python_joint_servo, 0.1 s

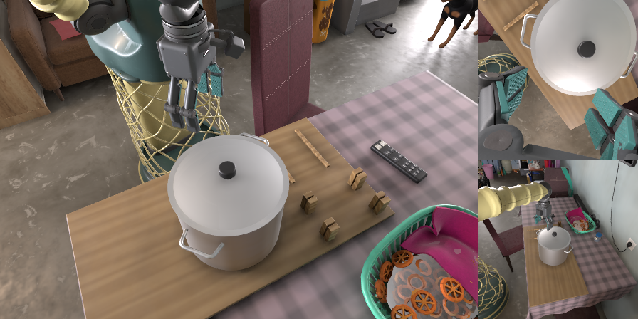R joints 152 36 35 103 -45 -76 9, 689 -244 364, 0 0 -100, 48 -88 0, 90. Torso joints 592. Camera 1077 -456 755, -49 38 -79, 64 77 -2
arm.servo_j([2.659, 0.621, 0.604, 1.802, -0.787, -1.319, 0.149])
arm.gripper.move(0.090)
torso.move(0.592)

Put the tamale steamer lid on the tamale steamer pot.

finish()
